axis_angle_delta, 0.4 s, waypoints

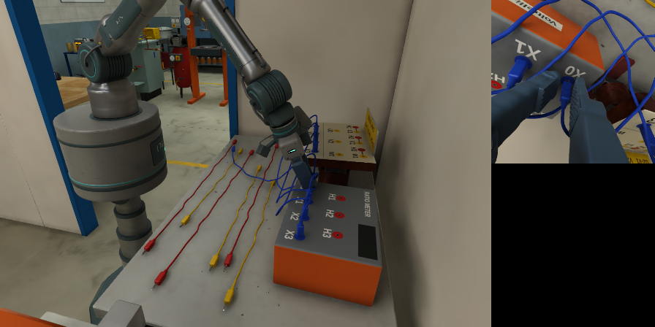R 645 -348 135, 41 6 -91, 4 100 8, 19. Base. Camera 503 -1032 532, -2 89 -46, 100 1 -2

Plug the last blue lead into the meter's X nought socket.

position: 0.0 0.0 0.4; rotation: 0.02 0.99 0.11 4.1
base: 0.0 0.0 0.0
